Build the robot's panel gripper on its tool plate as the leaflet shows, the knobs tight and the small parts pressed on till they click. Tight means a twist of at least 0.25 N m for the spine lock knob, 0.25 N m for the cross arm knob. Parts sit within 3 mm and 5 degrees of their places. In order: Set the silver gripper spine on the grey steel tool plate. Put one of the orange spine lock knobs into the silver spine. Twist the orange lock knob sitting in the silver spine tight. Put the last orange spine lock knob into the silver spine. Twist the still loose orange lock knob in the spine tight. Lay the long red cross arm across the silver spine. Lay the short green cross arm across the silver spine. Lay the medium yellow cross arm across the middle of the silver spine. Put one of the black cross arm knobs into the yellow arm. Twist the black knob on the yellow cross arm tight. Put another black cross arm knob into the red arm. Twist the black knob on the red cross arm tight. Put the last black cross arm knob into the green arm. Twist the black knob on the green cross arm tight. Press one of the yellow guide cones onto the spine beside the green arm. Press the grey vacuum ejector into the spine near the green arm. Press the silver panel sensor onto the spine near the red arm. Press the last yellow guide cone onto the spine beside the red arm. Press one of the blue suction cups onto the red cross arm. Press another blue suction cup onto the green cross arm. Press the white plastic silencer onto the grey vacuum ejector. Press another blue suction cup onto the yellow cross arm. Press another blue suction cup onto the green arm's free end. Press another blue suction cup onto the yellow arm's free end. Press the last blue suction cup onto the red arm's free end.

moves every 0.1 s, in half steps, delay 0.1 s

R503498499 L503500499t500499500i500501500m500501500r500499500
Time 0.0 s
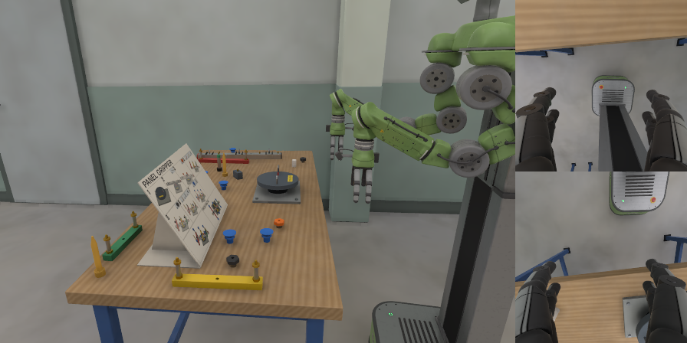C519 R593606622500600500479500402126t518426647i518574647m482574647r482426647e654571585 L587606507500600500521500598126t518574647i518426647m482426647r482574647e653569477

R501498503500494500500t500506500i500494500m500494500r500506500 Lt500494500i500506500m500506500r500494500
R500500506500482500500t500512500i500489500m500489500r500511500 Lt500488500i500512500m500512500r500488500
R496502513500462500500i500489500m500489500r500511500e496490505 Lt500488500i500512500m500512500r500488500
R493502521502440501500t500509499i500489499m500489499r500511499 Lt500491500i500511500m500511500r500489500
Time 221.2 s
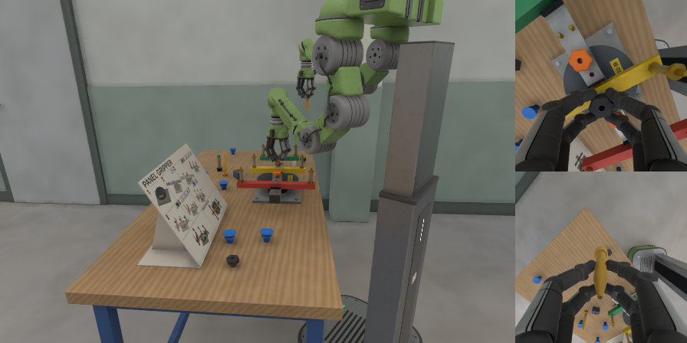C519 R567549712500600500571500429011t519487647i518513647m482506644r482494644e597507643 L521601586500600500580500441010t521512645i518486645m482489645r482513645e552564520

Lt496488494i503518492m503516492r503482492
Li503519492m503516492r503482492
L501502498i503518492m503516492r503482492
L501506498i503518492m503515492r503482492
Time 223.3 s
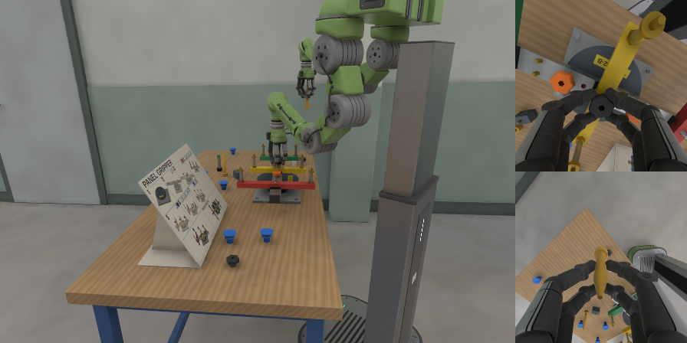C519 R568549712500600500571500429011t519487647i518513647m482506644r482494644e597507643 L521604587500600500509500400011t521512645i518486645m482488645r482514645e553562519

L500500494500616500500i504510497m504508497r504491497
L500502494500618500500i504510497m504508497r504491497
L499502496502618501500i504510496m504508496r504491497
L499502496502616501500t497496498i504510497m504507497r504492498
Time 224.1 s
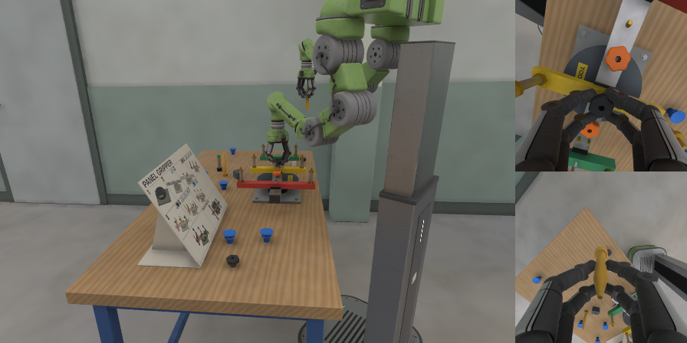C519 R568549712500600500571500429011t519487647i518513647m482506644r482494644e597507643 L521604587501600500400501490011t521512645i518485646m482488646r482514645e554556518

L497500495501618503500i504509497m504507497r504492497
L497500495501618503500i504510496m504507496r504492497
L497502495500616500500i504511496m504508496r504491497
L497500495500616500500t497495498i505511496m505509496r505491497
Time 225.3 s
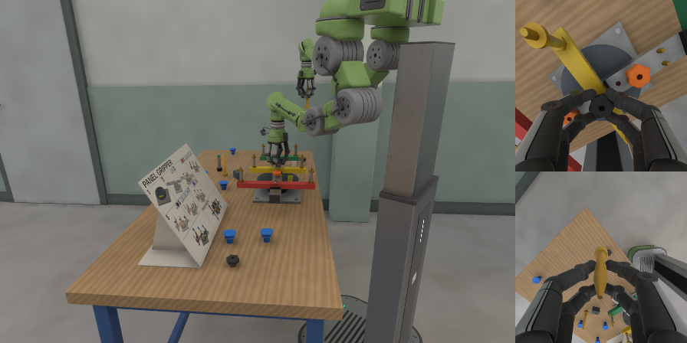C519 R567549712500600500571500429011t519487647i518513647m482506644r482494644e597507643 L521605586500600500580500560011t521513645i518486645m482488645r482514645e554546516

L501500498500566500500t497492497i505514495m505512495r505487495
Li505514495m506512495r506487495
L501500498500504500500i506514495m506512495r506487495
Li505514495m505511495r505487496
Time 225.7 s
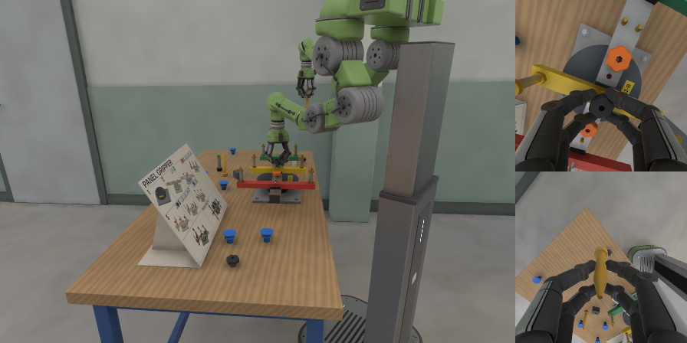C519 R567549712500600500571500429011t519487647i518513647m482506644r482494644e597507643 L521605586500600500597500524011t521512645i518486645m482488645r482514645e554545516

Lt497493497i505513495m505511495r505488496
Lt498495498i503509497m503507497r503492497
Lt499499499i501503499m501502499r501497499
Re497498501 L501500498500498500500t500501500i500499500m500499500r500501500e499510504
L501500498500496500500t500502500i500499500m500499500r500501500
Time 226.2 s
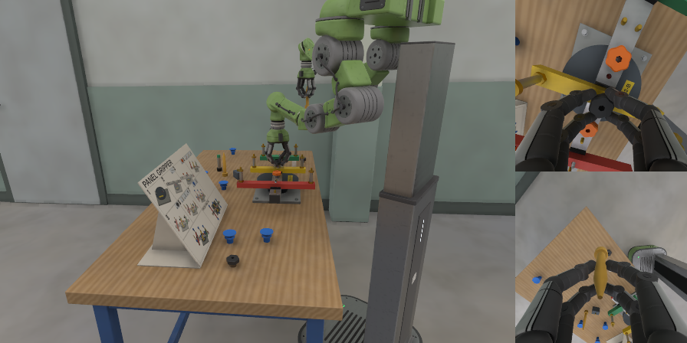C519 R568549712500600500571500429011t519487647i518513647m482506644r482494644e597507643 L521605586500600500597500524012t521513645i518484645m482487645r482514645e554546516

L501500498500484500500t499502500i500498500m500498500r500502500
L501500498500442500500t499503500i500499500m500497500r500503500
L500500500500400500500t498508500i500495500m500492500r500509501
L500500500500378500500t498510501i500492501m500489501r500512502
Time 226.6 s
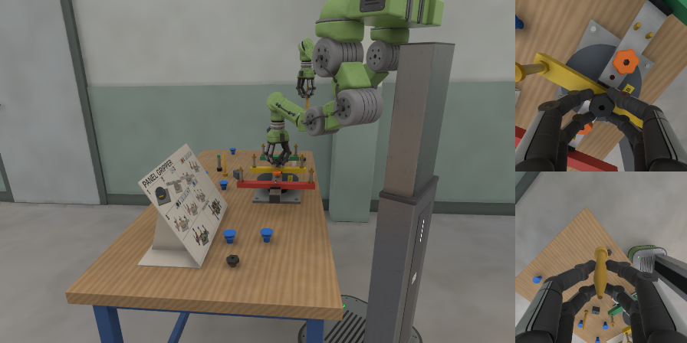C519 R567548711500600500571500429011t519487647i518513647m482506644r482494644e597507643 L521605586500600500587500548018t521516645i518482646m482485645r482515645e554547516

L498500499500376500500t498510501i500492501m500490501r500512502
L499500496500376500500t499504501i500497501m500495501r500505501
L501498496500376500500r500500501
L501498496500376500500t499499500r500498500
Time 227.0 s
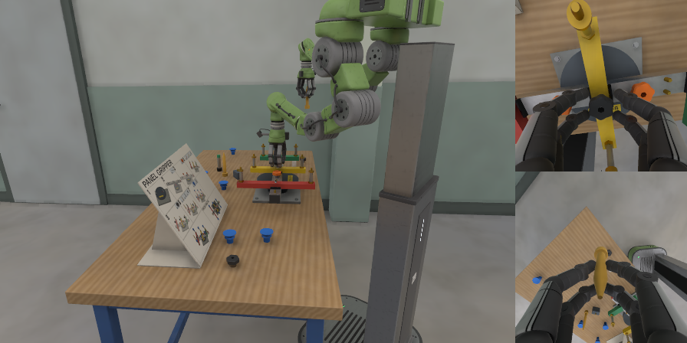C519 R568549712500600500571500429011t519487647i518513647m482506644r482494644e597507643 L521605587500600500519500598035t519526646i518475647m482475646r482527647e554552517

L501500496500376500500
L499500496500376500500
L501500498498374499500
L501498498498374499500
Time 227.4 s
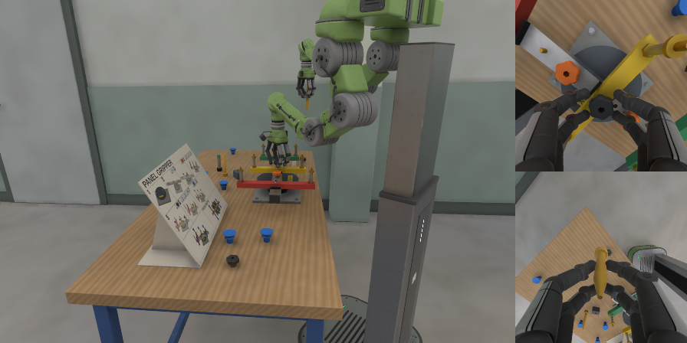C519 R568549712500600500571500429011t519487647i518513647m482506644r482494644e597507643 L521605586500600500428500569033t518525646i518475647m482475646r482525647e554558518

L501498498500376500500
L501500496500376500500
L501500496500378500500
L499498496500376500500
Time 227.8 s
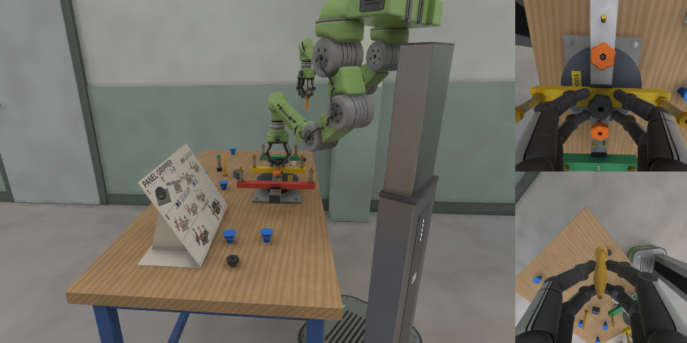C519 R568549712500600500571500429011t519487647i518513647m482506644r482494644e597507643 L521605586500600500400500499033t518525646i518475647m482475646r482525647e553561518

L499498497500376500500
L501500498501376498500
L501500498501376498500e496504505
L499500496500376500500
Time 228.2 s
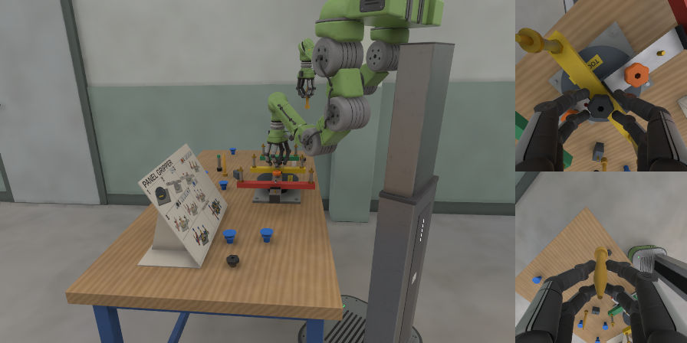C519 R568549712500600500571500429011t519487647i518513647m482506644r482494644e597507643 L521605587500600500437500422033t518525646i518475647m482475646r482525647e553565520

L499498496500376500500
L501500496500376500500
L501498498500378500500t500497500i500504500m500503500r500496500
L501500498500376500500t500492500i500505500m500509500r500491500
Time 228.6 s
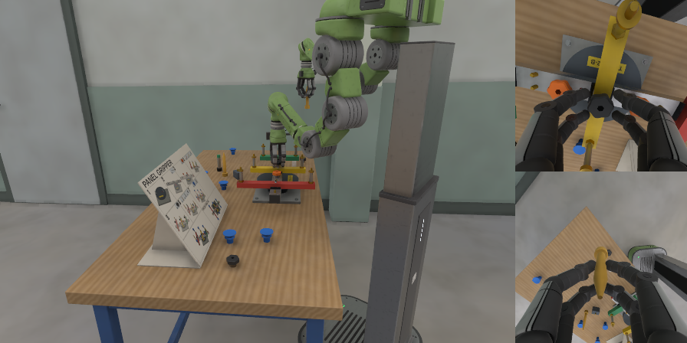C519 R568549712500600500571500429011t519487647i518513647m482506644r482494644e597507643 L521605586500600500520500402033t518525646i518476647m482475646r482525647e553568520

L501498498500384500500t500490500i500505500m500510500r500495500
L501498496501416498500t500495500i500505500m500505500r500495500
Lt500501500i500505500m500504500r500495500
L499500496500532500500t500495498i500506498m500506498r500494498
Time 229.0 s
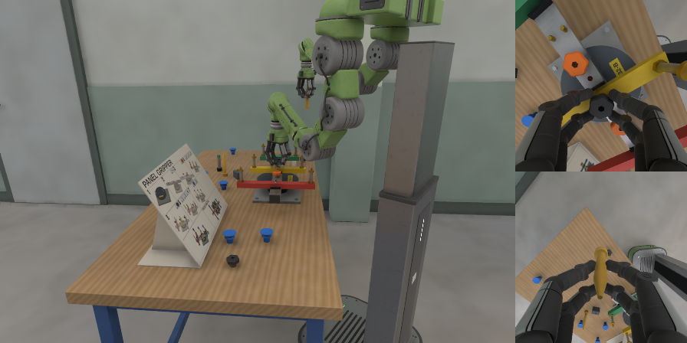C519 R568549712500600500571500429011t519487647i518513647m482506644r482494644e597507643 L521605587500600500578500438021t518518647i518481647m482482647r482518647e552570521

L499500497500592500500t500487495i500516493m500518493r500484493
L501500496500622500500t500481492i500524488m500525488r500477488
L501498496502628501500t500481492i500525488m500525488r500475488
L501498496502626501500r500478489
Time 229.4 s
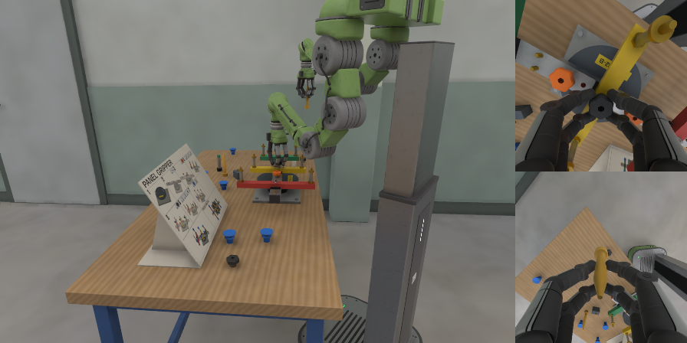C519 R567549712500600500571500429011t519487647i518513647m482506644r482494644e597507643 L521605587500600500516500401015t519515646i518484645m482486646r482514645e552568520

L501498496500626500500t499484493i500523489m500523489r500479490
L501498496500628500500i500522490m500522489r500480491
L501496496502628501500t499486494m500522490r500481492
L501496496502626501500i500521491m500521490r500482492
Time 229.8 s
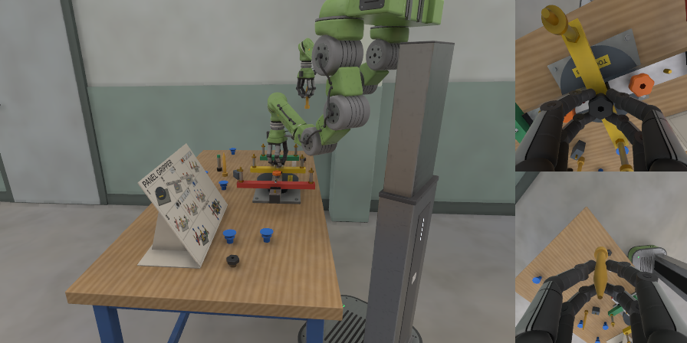C519 R567549712500600500571500429011t519487647i518513647m482506644r482494644e597507643 L521605587501600500441500419014t519514646i518484646m482486646r482514645e553565520

L501498496500624500500
L501498496500626500500t499487494i500520491m500520491
L499498496502626501500r500483492
L500498494502628501500
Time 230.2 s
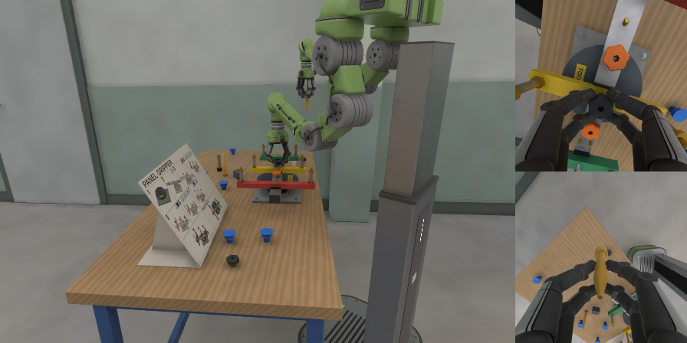C519 R568549712500600500571500429011t519487647i518513647m482506644r482494644e597507643 L521605587501600499400501495015t519515646i518484646m482486646r482514645e553561519

L500498494502626501500
L499498496502626501500
L499496496502626501500
L499496496501628503500
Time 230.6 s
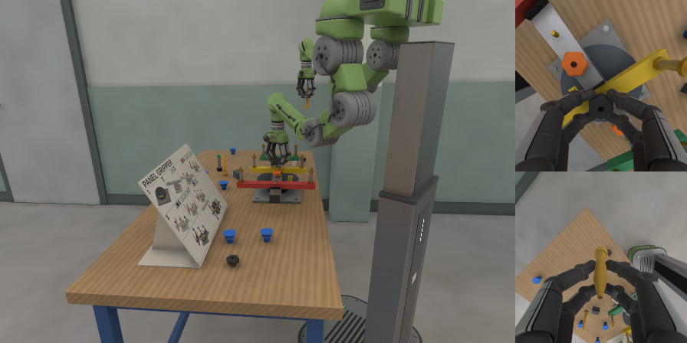C519 R568549712500600500571500429011t519487647i518513647m482506644r482494644e597507643 L521605587500600500442500582015t519515646i518484646m482486646r482514645e554556518

L497498495499628502500
L497498495500626500500t499486494i501520491m501520490r501482492
L497498495500626500500
L497498495502626501500
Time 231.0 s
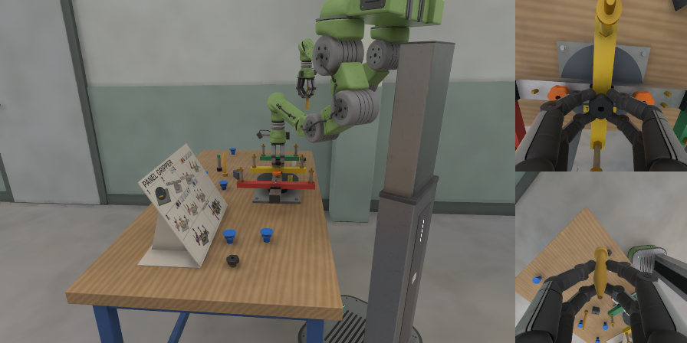C519 R568549712500600500571500429011t519487647i518513647m482506644r482494644e597507643 L522605587500600499518501598014t519515646i518484645m482486646r482514645e554553517

L497498497502626501500e499494502
L497498497502626501500e497500503
L499496497500626500500i501520491m501520491r501481492e496502505
L499496497500626500500
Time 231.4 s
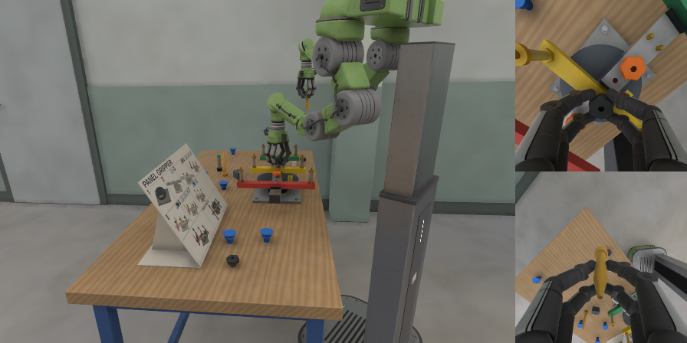C519 R568549712500600500571500429011t519487647i518513647m482506644r482494644e597507643 L521605586500600500588500548015t519515646i518484645m482487645r482514645e554551517

L499498497500614500500e499492504
L499498497500572500500
hold
Lt499488495i501517493m501516493r501485494
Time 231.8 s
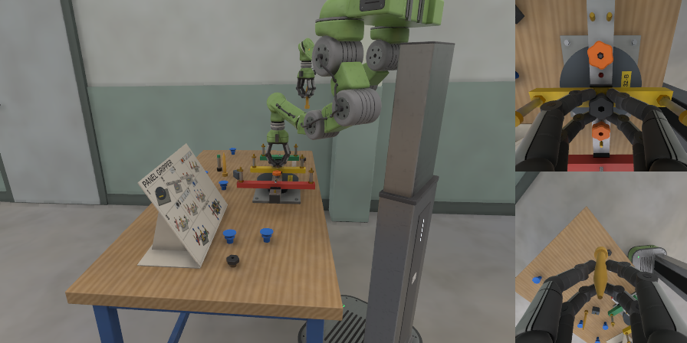C519 R568549712500600500571500429011t519487647i518513647m482506644r482494644e597507643 L521605586500600500599500484015t519515646i518484645m482486645r482514645e554550517

Lt499490496i501513495m501513494r501488495
Lt499493498i501509497m501509497r501492497
Lt500498499i500503499m500503499r500497499
Lt500500499i500499500m500499500r500500499
L501498498502496501500t500501500i500499500r500501500
L501498498500484500500t500501500i500498500m500498500r500501500
L501498498500442500500t500502500i500498500m500498500r500502500
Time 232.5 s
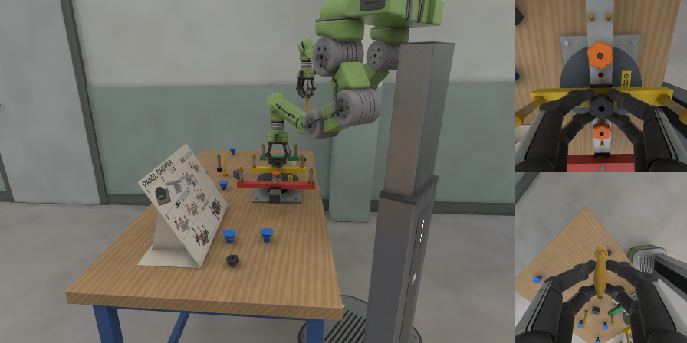C519 R568549712500600500571500429011t519487647i518513647m482506644r482494644e597507643 L521605586500600500599500487019t519517646i518482646m482484646r482517646e554550517

L501498498500402500500t500506500i500494500m500493500r500506500
L501500496500382500500t499507500i500493500m500492500r500508500
L499500496500378500500t499505500i500495500m500492500r500508500
L501500496500376500500m500496500r500504500
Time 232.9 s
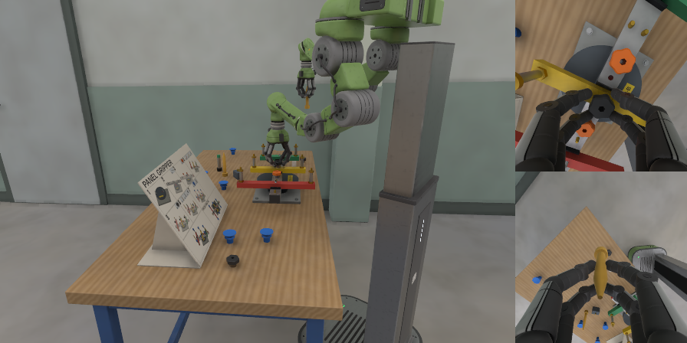C519 R568549712500600500571500429011t519487647i518513647m482506644r482494644e597507643 L521605587500600500586500552031t519524646i518477646m482478646r482523646e554554517

L501498496500376500500m500499500r500501500
L501498498500378500500
L499500496500378500500
L501500496500378500500
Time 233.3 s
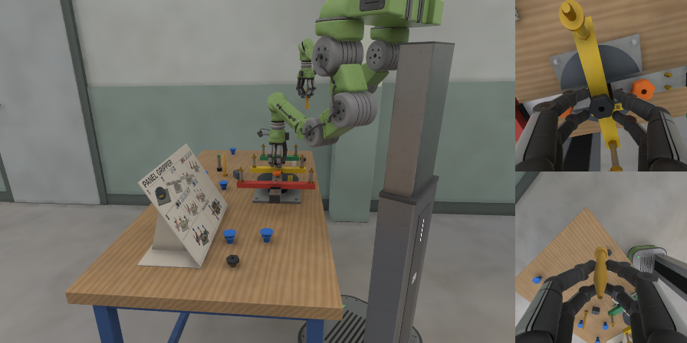C519 R568549712500600500571500429011t519487647i518513647m482506644r482494644e597507643 L521605587500600500526500597033t518525646i518476646m482475646r482525646e554557518

L501500498500376500500i500500501r500499501
L501498498500378500500
L499498497500376500500
L501500496501376498500
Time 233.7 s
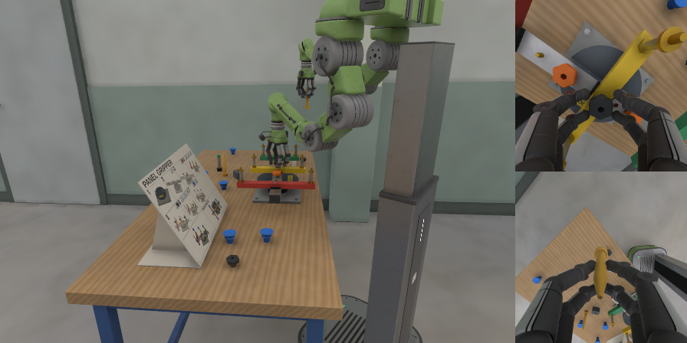C519 R568549712500600500571500429011t519487647i518513647m482506644r482494644e597507643 L521605587500600500442500582033t518525646i518475647m482475646r482525647e553562518

L501500498501378498500
L499500496498378499500e496510507
L499498496498378499500e496500505
L501498498500378500500e499498504
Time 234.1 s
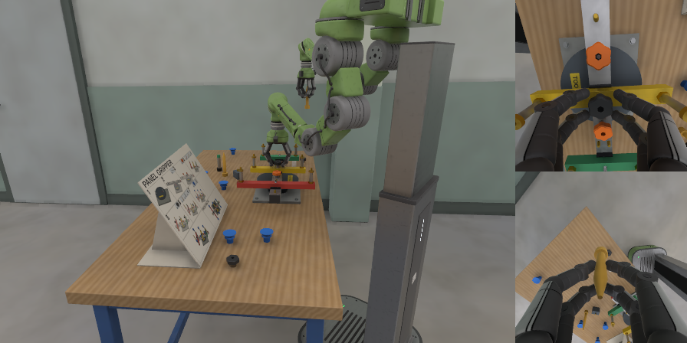C519 R568549712500600500571500429011t519487647i518513647m482506644r482494644e597507643 L521605586500600500400500508033t518525646i518475647m482475646r482524647e553565519

L501500498500378500500
L501500496500378500500e498504506
L499498496500378500500e499498504
L501498498500376500500e499496504
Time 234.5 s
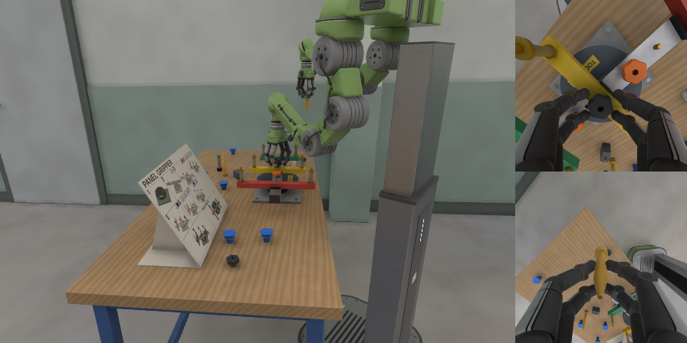C519 R568549712500600500571500429011t519487647i518513647m482506644r482494644e597507643 L521605586500600500429500429033t518525646i518475647m482475646r482524647e553566520

L501500498500376500500e499502504
L501500496500378500500e499502504
L501498496500378500500t500498501i500504500m500502501r500496500e499500502
L501498496502378501500t500492501i500506500m500508501r500494500e499498502
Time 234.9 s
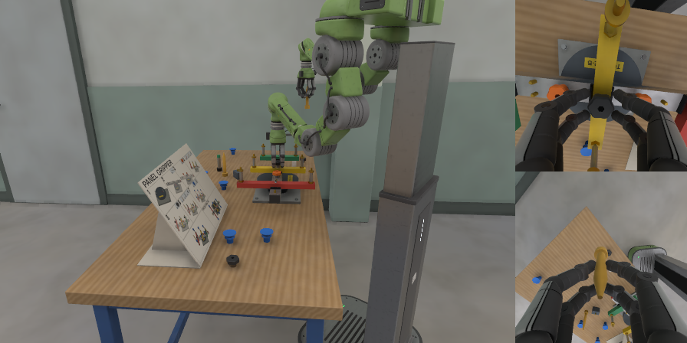C519 R568549712500600500571500429011t519487647i518513647m482506644r482494644e597507643 L521605587500600499510499400033t518525646i518475647m482475646r482524647e553566520

L499498497502384501500t500490500m500510500
L499500496500414500500t500494500i500506500m500506500r500494500
Lt500498499i500502499m500502499r500498499
L501500498500532500500t500491496i500512495m500511495r500488495
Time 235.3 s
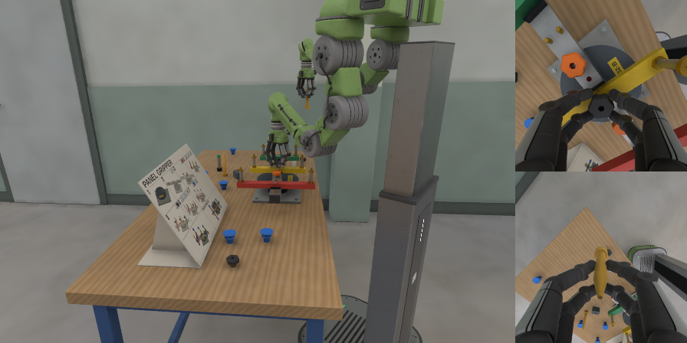C519 R568549712500600500571500429011t519487647i518513647m482506644r482494644e597507643 L521605586500600500576500435021t518518647i518481647m482483647r482519647e553567520

L499498497502592501500t500485493i500520491m500520491r500481491
L499498496503620499500t500486494i500518492m500518492r500482492
L499496496500624500500t500484494i500522491m500520491r500478491
L501496496500626500500t499483492i500525488m500523489r500476488
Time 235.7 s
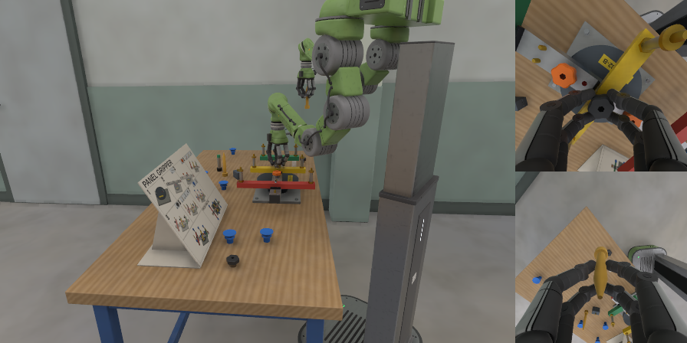C519 R567549712500600500571500429011t519487647i518513647m482506644r482494644e597507643 L521606587500600500538500408015t519515646i518484646m482486645r482515645e553565519

L501496498502626501500t499483492i500527487m500524488r500476488
L501496496502624501500i500526488m500523489r500477489
L501496496500624500500t499485493i500524489m500521490r500480490
L501496496500624500500t499486494i500523490m500520491r500481492
